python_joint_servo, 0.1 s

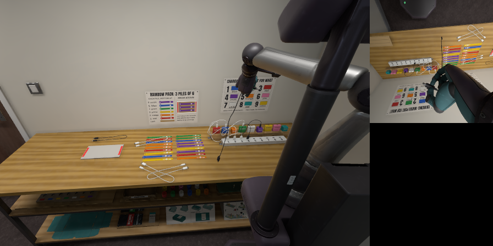R joints -15 -11 20 95 -26 74 -102, 425 106 540, 80 -51 -32, -13 36 -92, 0, tips 18 36 106, 18 56 108, 7 46 62, -10 43 55, -22 42 51. Torso joints 721. Base. Camera -383 409 823, 85 3 -52, 3 -100 0
arm.servo_j([-0.265, -0.188, 0.341, 1.652, -0.450, 1.295, -1.774])
arm.gripper.move(0.000)
arm.move_thumb(0.018, 0.036, 0.106)
arm.move_index(0.018, 0.056, 0.108)
arm.move_middle(0.007, 0.046, 0.062)
arm.move_ring(-0.010, 0.043, 0.055)
arm.move_little(-0.022, 0.042, 0.051)
torso.move(0.721)
base.move(0.000, 0.000, 0.000)

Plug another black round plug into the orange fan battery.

arm.move_thumb(0.019, 0.044, 0.103)
arm.move_index(0.020, 0.047, 0.103)
arm.move_little(-0.021, 0.041, 0.051)
base.move(0.004, -0.041, -0.002)
